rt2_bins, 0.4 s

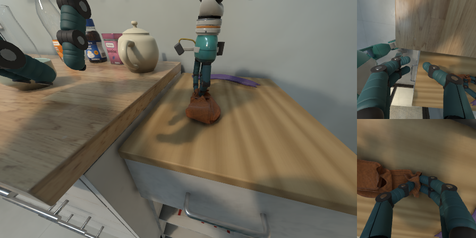R 552 -103 199, 0 0 -100, 100 0 0, 8, tips 0 -12 145, 12 13 147, -12 13 147. L 323 102 332, -1 0 -100, 97 -25 -1, 25, tips 0 22 145, 12 -21 147, -12 -21 147. Base. Camera 194 -6 352, 80 -6 -59, -7 -100 0

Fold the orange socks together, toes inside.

0 119 128 142 126 125 122 255 128 133 128 128 123 128 128 123 128 128 128 128 128 128 128 205 128 128 128 128 128 128 128 128 128 128 128 128
